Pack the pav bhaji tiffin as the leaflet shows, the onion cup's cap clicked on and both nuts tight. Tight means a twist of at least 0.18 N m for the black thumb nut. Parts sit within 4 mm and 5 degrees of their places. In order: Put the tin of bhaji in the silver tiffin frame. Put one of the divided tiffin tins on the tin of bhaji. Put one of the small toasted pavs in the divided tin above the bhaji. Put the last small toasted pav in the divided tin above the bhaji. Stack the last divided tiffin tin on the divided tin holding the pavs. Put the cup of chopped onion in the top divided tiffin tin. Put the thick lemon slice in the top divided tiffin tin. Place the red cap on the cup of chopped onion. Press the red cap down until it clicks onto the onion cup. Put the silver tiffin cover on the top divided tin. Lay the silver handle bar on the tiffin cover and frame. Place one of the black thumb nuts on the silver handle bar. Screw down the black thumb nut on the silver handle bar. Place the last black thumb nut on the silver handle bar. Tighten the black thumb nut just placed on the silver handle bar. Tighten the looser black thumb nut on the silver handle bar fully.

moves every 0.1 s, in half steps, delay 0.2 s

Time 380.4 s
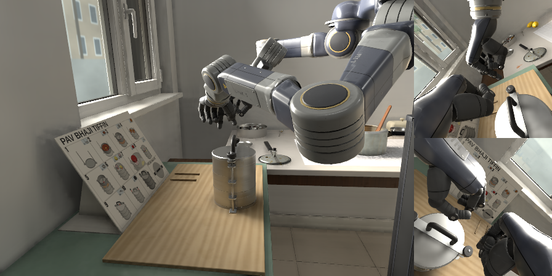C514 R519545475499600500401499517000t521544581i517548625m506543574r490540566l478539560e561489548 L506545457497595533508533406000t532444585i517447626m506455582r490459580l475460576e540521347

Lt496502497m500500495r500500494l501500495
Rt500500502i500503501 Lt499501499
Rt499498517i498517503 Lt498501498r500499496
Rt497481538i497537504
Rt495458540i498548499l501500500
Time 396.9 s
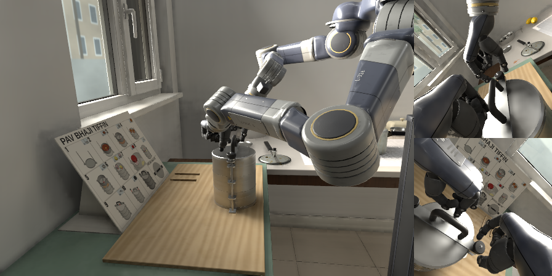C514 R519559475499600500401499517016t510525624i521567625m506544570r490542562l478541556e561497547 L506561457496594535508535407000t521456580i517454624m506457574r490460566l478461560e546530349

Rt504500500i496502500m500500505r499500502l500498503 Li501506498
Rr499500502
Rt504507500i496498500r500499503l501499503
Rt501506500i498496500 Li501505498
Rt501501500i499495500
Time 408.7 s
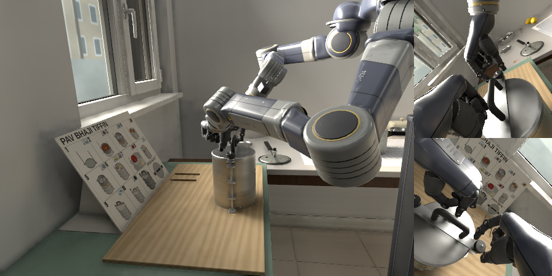C514 R519559475499600500401499517004t499534625i531561625m507545568r490541561l479540555e561497547 L506562456497594535508535407000t521456580i517449625m506457574r490460566l478461560e546530348

Rt511507499r500500501
Rt511507499i494492497m500500501
Rt512508498i494491496
Rt513508498i494491496l501500501
Rt514509498i494491496
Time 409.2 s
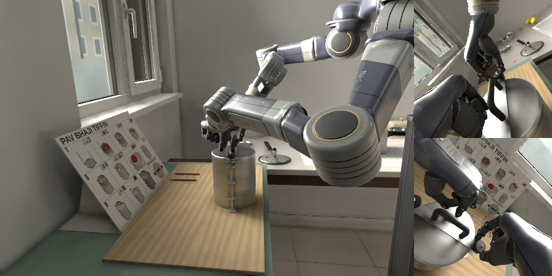C514 R519559475499600500401499517003t502535625i525561626m507545570r490541562l478540556e561497547 L506562456497594535508535407000t521456580i517449625m506457574r490460566l478461560e546530348

Rt514509497i494490496
Rt515510497i495490496
Ri496489496
Rt509498501i496501500
Rt508496501i497504500
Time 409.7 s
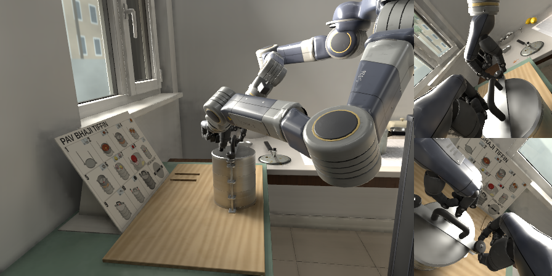C514 R519559475499600500401499517008t506532624i518564625m507545570r490541562l479540556e561497547 L506562456497594535508535407000t521456580i517449625m506457574r490460566l478461560e546530348

R500500503t507495500i499505500
Rt500497500i502503500
Rt492500500i508500500
Rt487504500i513496500
Rt486507500i513493500
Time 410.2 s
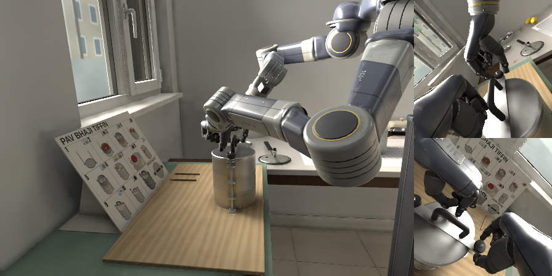C514 R519559475499600500401499517016t513526625i517569626m507545570r490541562l479540556e561497547 L506562457496594535508535407000t521456580i517449625m506457574r490460566l478461560e546530348

Rt493508499i508493499
Rt502510499i500491498
Rt509512499i494488497 Li499494501
Rt510512499i493488497
Rt510507500i494491498 Li499495501
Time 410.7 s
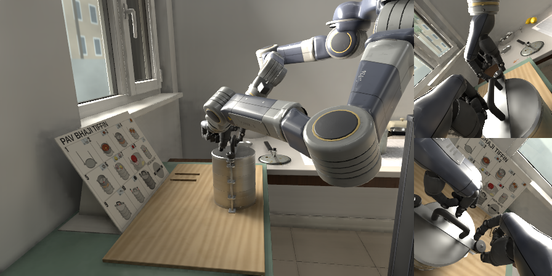C514 R519559475499600500401499517001t501536624i529559625m507545570r490541562l479540556e561497547 L506562457496594535508535407000t521456580i517449625m506457574r490460566l478461560e546530348

Rt511507499i495492497
hold
Rt512508498i495492496
Rt513508498i494492496
Rt514508498i494492496 Li499496500
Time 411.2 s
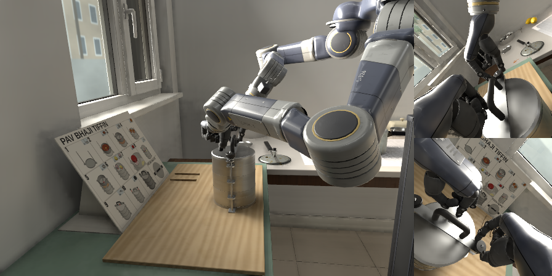C514 R519559475499600500401499517002t502535624i526560625m507545570r490541562l479540556e561497547 L506562457496594535508535407000t521456580i517448626m506457574r490460566l478461560e546530349

Ri495491497
Rt515509498i495490497 Li499497500
Ri497490497
Rt510506499i499493498
Rt507498500i500500499
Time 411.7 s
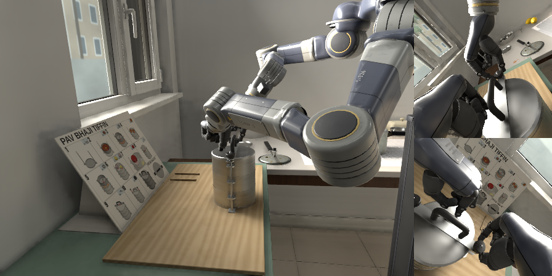C514 R519560476499600500401499517006t505533624i518563625m507545570r490541562l479540556e562497547 L506562457496594535508535407000t521456580i517449625m506457574r490460566l478461560e546530349

Rt507492501i500506500
hold
Rt505496501i498504500 Li499497500
Rt503498500
Rt503499500i497501500
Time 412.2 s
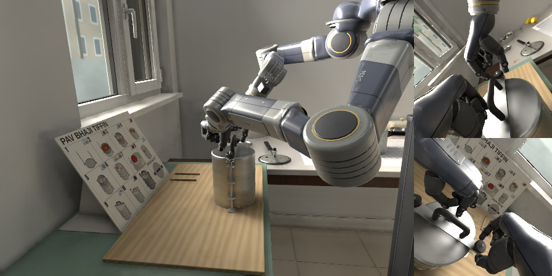C514 R519559475499600500401499517016t512526625i518569625m507545570r490541562l479540556e561497547 L506562457496594535508535407000t521456580i517448626m506457574r490460566l478461560e546530349

Rt499500500i501500500
Rt500499500i499500500m500499502r500500501
Rt501499500i499499500m500499504r500499503l500499502 Li500498500
Rm500499504l500499503
Ri499501501r500500501l500500501
Rt501493501i501506501m499499507
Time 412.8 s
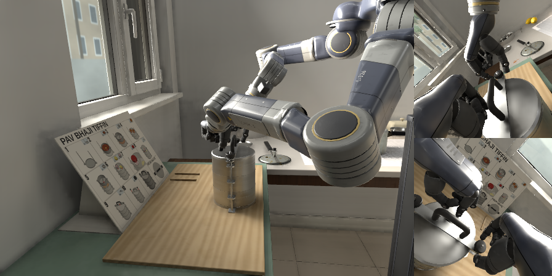C514 R519559475499600500401499517017t513525625i516570625m507544572r490541563l479540557e561497547 L506562457496594535508535407000t521456580i517448626m506457574r490460566l478461560e546530349

Rt501483502i503520502m498511532
Rt500472500i504527500m498536547r500500501l500500501 Li500499500
Rt500472498i506524499m498555540
Rt500481497i506514498m502546519
Rt500490498i504508498m502528505r500500501
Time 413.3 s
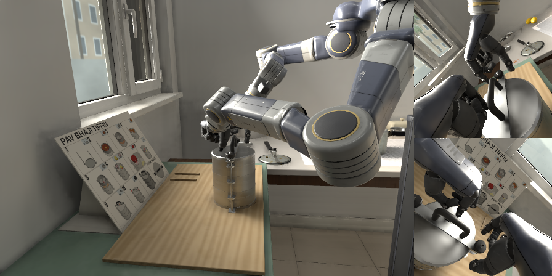C514 R519559475499600500401499517060t515502626i518594627m504562614r490541565l479539559e561497547 L506562457496594535508535407000t521456580i517449625m506457574r490460566l478461560e546530349

Rm502514500
hold
hold
Rt500512502i500492501m500491500
Rt500517502i500488501m500489500
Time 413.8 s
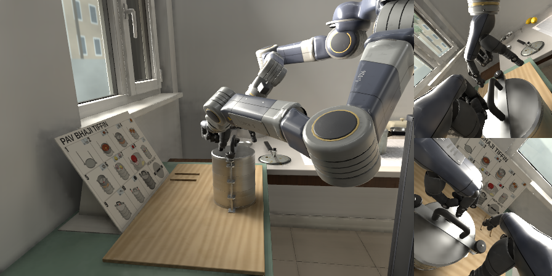C514 R519559475499600500401499517096t515488623i523605624m506605626r490541566l479539559e561497547 L506562457496594535508535407000t521456580i517449625m506457574r490460566l478461560e546530349

Rt500515501i500487500m500489500
Rt500510500i501490500m500489500
Rt500510500i501489500m500489500 Li500500499
Rt500511500i500488500m500489500
Rt500505500i500490500m500489500
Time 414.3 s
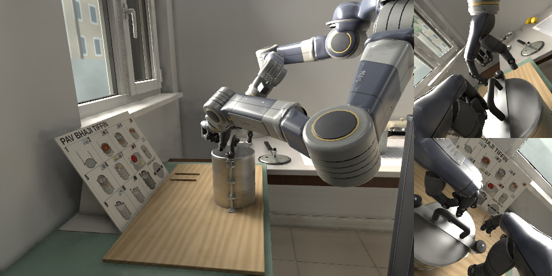C514 R519559475499600500401499517067t515507625i524589626m506590626r490541566l479539559e561497547 L506562457496594535508535407000t521456580i517449625m506457574r490460566l478461560e546530349

Rt500503500i500495500m500495500
Rt500502500i500498500m500496500
Rt500498500
Rt500503499i500497499m500496499r500500499
Rt500502500i500499500m500499500r500499500
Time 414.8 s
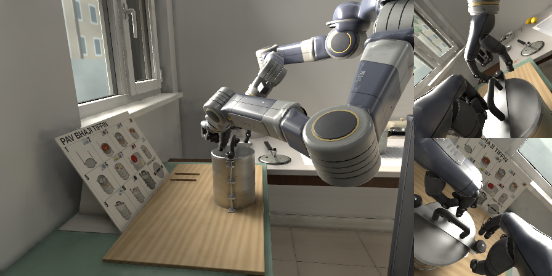C514 R519559475499600500401499517048t515515625i524577626m506578626r490541566l479539559e561497547 L506562457496594535508535407000t521456580i517449625m506457574r490460566l478461560e546530349

Rt500504499i500498500m500498499
Rt500501500i500501500m500501500
R500500500500496500500i500501500 Li500501499
R500500500500484500500
R502500501500474500500 Li500501499
R502500501498468499500e527478524 Li500501499
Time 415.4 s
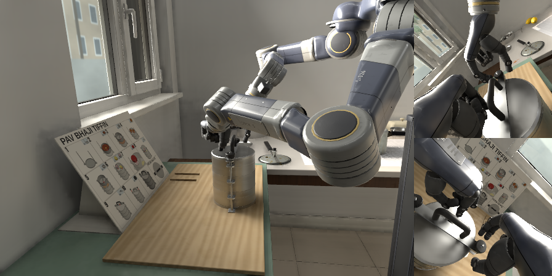C514 R519559475499600500401499516044t515517624i524576625m506576625r490540566l479539559e562497547 L506562457496594535508535407000t521456580i517449625m506457574r490460566l478461560e546530349

R501500498498464499500 Li500501499
R500498500500462500500 Li500501499
R501500498500464500500
R500500500500468500500 Li500501499
R500500500498478499500
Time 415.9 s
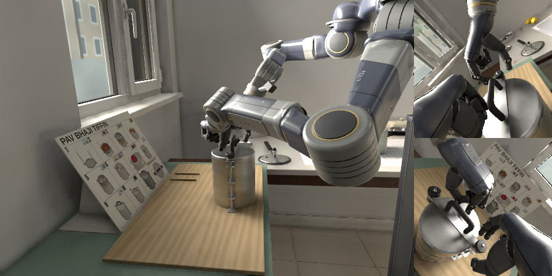C514 R519559475500600500402500482044t515517624i524577625m506577625r490540566l479539559e569491554 L506562457496594535508535407000t521456580i517449625m506457574r490460566l478461560e546530349

R500500500498490499500
Li500501499
hold
hold
hold
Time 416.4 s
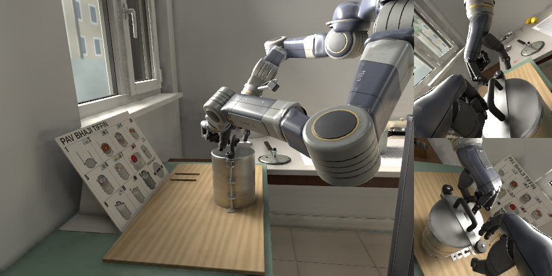C514 R520559475500600500405500469044t515517624i524577625m506577625r490540566l479539559e571489556 L506562457496594535508535407000t521456580i517449625m506457574r490460566l478461560e546530349

hold
R503500500e498494499
hold
R501500498
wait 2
R496500502
R495500503
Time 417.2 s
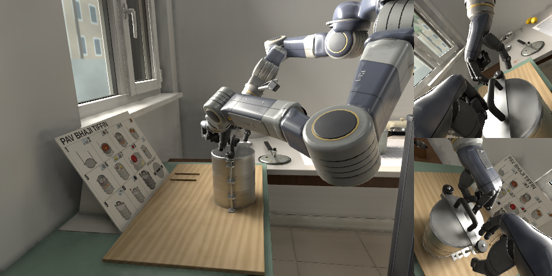C514 R520559475500600500405500469044t515517624i524577625m506577625r490540566l479539559e571488555 L506562457496594535508535407000t521456580i517449625m506457574r490460566l478461560e546530349

hold
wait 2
Rt500505500i500495500m500495500
hold
Ri500495500m500495500
Rt500504500i500495500m500495500
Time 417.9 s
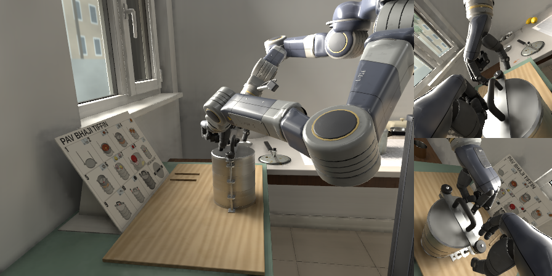C514 R519559475500600500405500469040t515519624i524574625m506574625r490540566l479539559e571488556 L506562457496594535508535407000t521456580i517449625m506457574r490460566l478461560e546530349

Rt500504500i500495500m500495500
Rt500504500i500495500m500495500
Rt500504500i500495500m500495500
Rt500504500i500495500m500495500
Rt500504500i500495500m500495500
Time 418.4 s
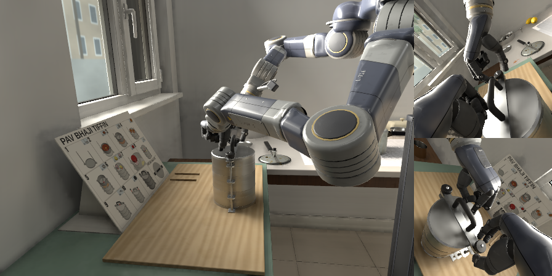C514 R519559475500600500405500469026t515525624i524566625m506566625r490540566l479539559e571488556 L506562457496594535508535407000t521456580i517449625m506457574r490460566l478461560e546530349

Rt500502500i500500499m500499500
R500502500t500511497i499495498m500495497r500501499
Rt501520494i498490497m500491496r500500497l501500497
R500500500t502521493i498489497m500490496
Rt502521493i498489497m499490496r500500497
Rt501523492i498488496m499489495r500500497l500500498
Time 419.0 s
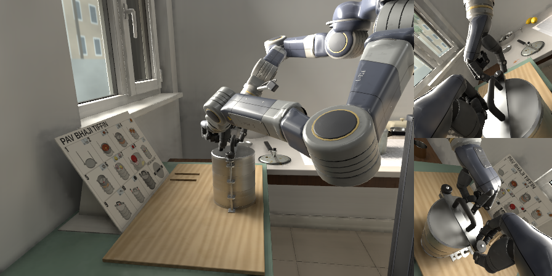C514 R519559475500600500405500469019t516529624i524563625m506563625r490540564l479539558e571488556 L506562457496594535508535407000t521456580i517449625m506457574r490460566l478461560e546530349

R500500500500504500500t501521493i499489497m499490496r500500497l500500498
R500500500500510500500r500500497l500501498
R500500500500518500500r500500497l501501498
R500500500500522500500
R500500500502522501500r500501498l500501498
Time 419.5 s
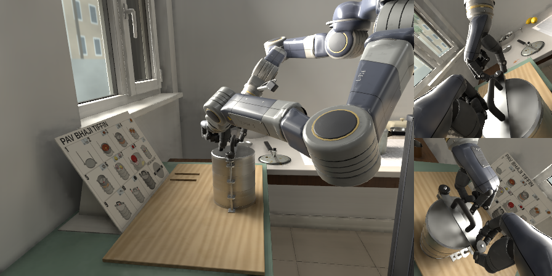C514 R519559475500600499403500477017t515530624i525562625m505562625r490540559l479540554e570490555 L506562457496594535508535407000t521456580i517449625m506457574r490460566l478461560e546530349

R499500502502522501500
R499500502500524500500e481510485
R499500502500524500500t505522492m500489495r499501499l500501499
R499500502501524498500t506525491i497489496m500488495
R499500502501524498500t507528489i497487495m500486494r500501499 Li500501499
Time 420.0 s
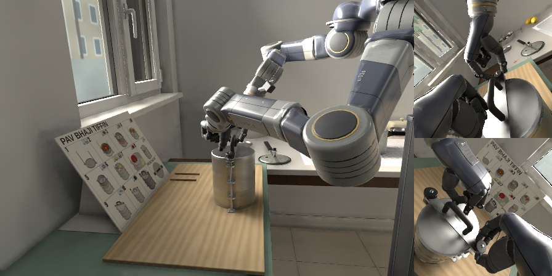C514 R519559475500600499400500498017t512530624i525561625m506562625r490541557l479541552e566494552 L506562457496594535508535407000t521456580i517449625m506457574r490460566l478461560e546530349

R499500502500522500500t508529488r500502499
R500500503500520500500i497487495e484506485
R500500503500516500500t510529488m499485493 Li500501499
Li500501499
Li500501499
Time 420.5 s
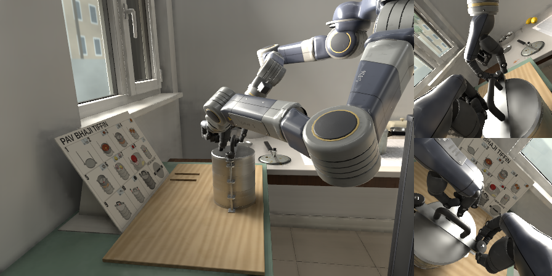C514 R519559475500600499401500516016t511530624i525561625m506563625r490543556l478542551e562497548 L506562457496594535508535407000t521456580i517449625m506457574r490460566l478461560e546530349

Li500501499
Li500501499
Rt506515496i498493498m500492497 Li500501499
Rt499500500i500499500m500499500 Li500501499
Rt500499500i500502500m500501500 Li500501499
Rt500498500i500503500m500503500 Li500501499
Rt501497500i500504500m500504500 Li500501499
Rt502493500i500508500m500508500r500499502l500499501 Li500501499
